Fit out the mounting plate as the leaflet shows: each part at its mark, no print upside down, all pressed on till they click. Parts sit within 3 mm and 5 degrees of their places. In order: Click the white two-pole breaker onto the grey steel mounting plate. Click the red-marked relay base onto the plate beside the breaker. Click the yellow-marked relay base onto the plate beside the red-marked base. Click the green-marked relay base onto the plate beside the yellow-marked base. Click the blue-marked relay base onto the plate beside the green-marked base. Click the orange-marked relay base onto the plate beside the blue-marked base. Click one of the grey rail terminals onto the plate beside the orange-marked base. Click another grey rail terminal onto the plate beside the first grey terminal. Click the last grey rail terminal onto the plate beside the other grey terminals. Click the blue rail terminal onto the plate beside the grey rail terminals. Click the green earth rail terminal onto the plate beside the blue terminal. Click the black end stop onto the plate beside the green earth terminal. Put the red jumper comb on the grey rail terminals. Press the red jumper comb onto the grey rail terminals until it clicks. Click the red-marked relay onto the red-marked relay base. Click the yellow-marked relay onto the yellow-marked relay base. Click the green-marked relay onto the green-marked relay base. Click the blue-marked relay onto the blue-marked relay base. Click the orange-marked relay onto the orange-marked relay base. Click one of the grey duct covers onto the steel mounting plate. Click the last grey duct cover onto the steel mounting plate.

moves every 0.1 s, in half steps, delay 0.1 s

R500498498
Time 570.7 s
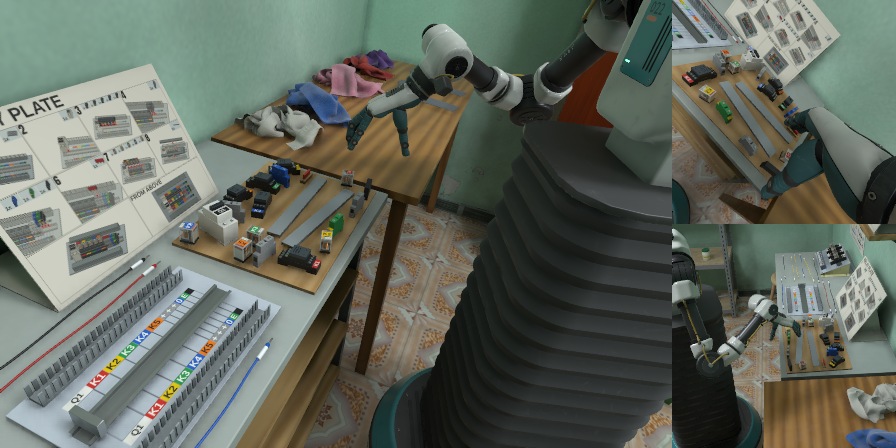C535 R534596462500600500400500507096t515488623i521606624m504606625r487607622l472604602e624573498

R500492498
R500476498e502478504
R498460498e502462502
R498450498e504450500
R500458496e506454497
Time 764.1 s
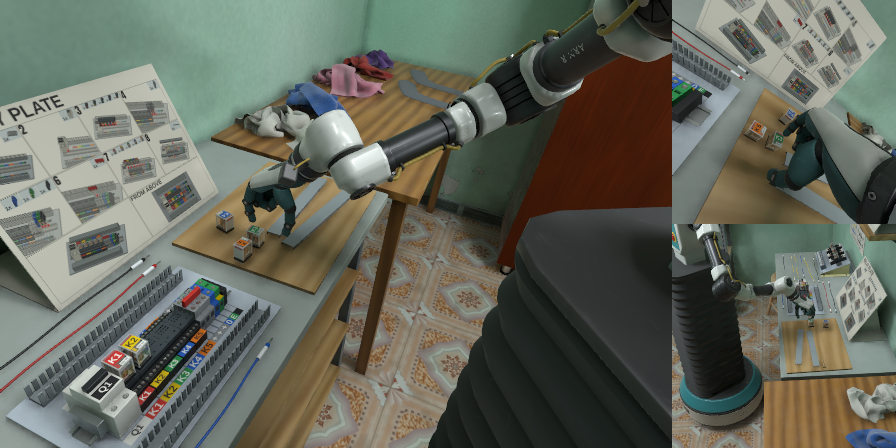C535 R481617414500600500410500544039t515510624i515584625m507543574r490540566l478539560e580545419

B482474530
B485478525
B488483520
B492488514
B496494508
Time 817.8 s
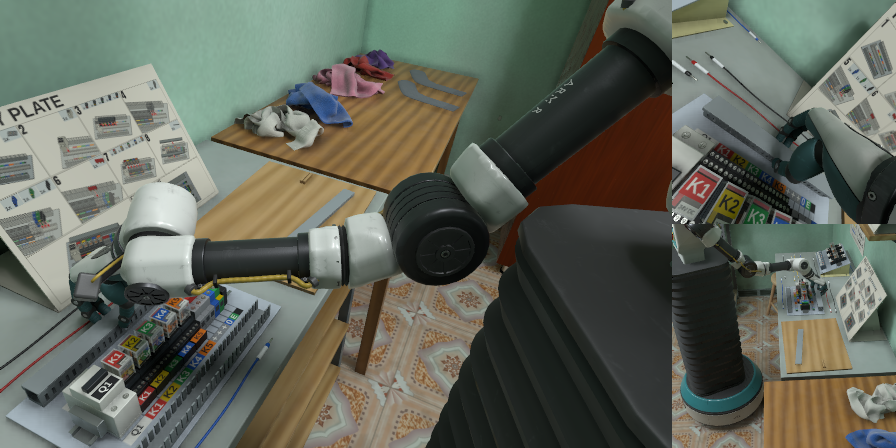C535 R432625359501600501405500531024t514527624i524566625m506565626r490543556l478541551e534564345

R508498503
R505498505
Rt499520494m499489496
R504498504
R502498500
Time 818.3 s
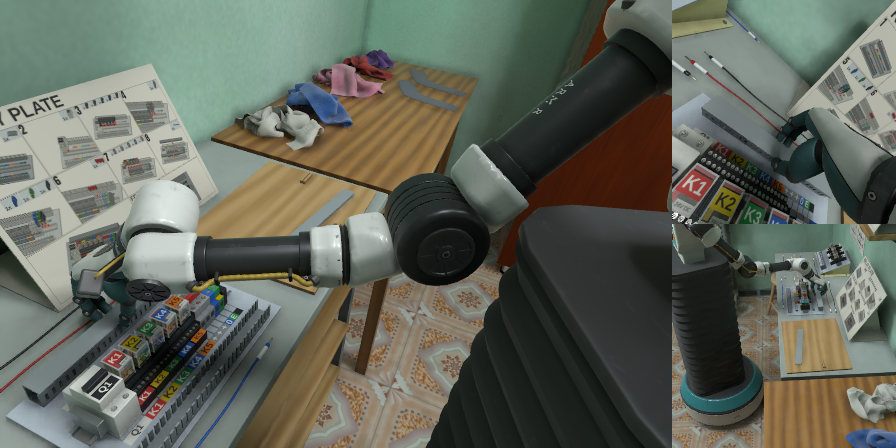C535 R432625359500600501405500531024t516527624i525566625m506565626r490543556l478541551e535565345

R501498494
R501498494
R500498496
hold
hold
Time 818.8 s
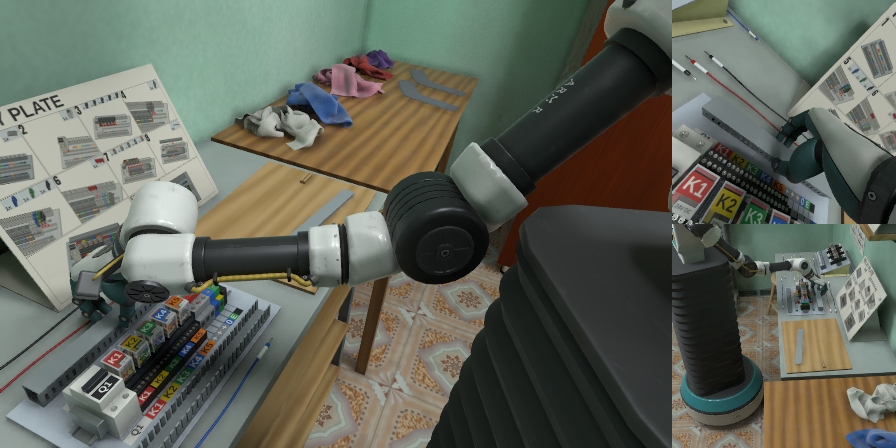C535 R432626359501600501405501531024t515527624i525566625m506565626r490543556l478541551e534564345

hold
hold
R502496496
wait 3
R502498496t501532488i497482494m500484493
R502500496t503539483i496478492m499481491
R502502496t503540482m499480490
R502504496i497478491
R502510498
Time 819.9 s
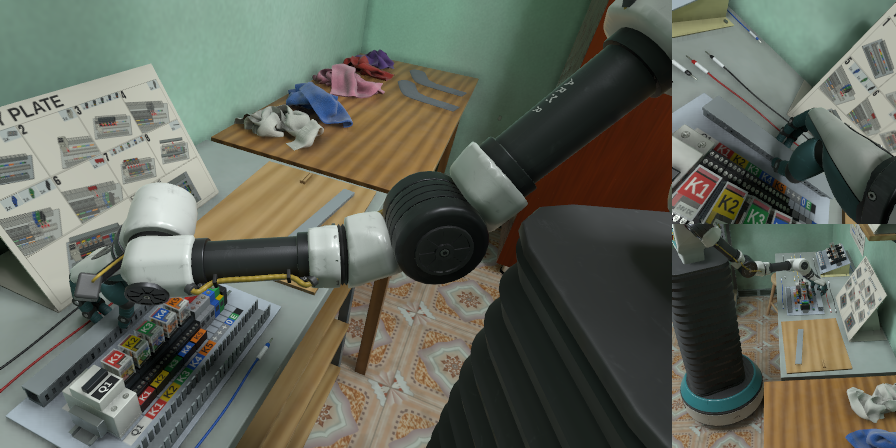C535 R432626359501600501405500531023t515527624i523565625m506564625r490543556l478541551e534564345

R502520498
R504528496
R504534496
Rt505542480i497480493
R506532497
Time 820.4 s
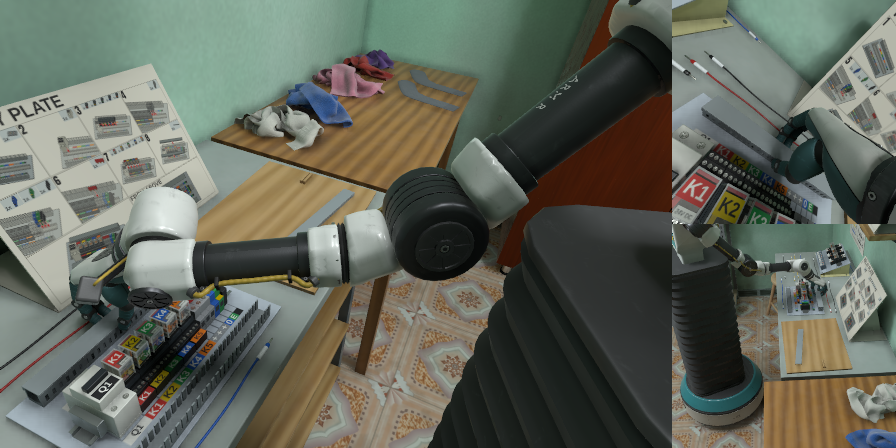C535 R432627359499600501405499531023t515525624i524563624m507562624r490543556l478541551e532563345

hold
hold
R506520497t502523493i498490497m499491497
R507512495t500500501i500500501m500499500
R507506495t500498500i500502500m500502500
R506500497t500497500i501504500m500504500
